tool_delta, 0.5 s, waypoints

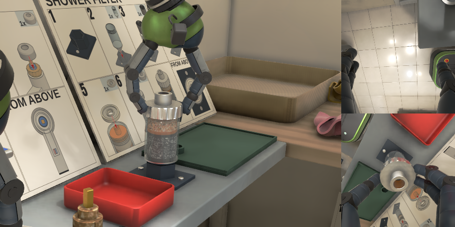R 0 200 828, -7 100 0, -98 -7 -20, 50, tips 0 -35 144, 12 32 146, -12 32 146. L -159 203 348, -17 99 -1, 65 12 75, 126, tips 0 75 145, 12 -74 147, -12 -74 147. Base. Camera 1179, 1 25 97, 100 -5 0

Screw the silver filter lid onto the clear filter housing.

R501499502501492636485t500522494i500482496m500483496 L500500500500500500500
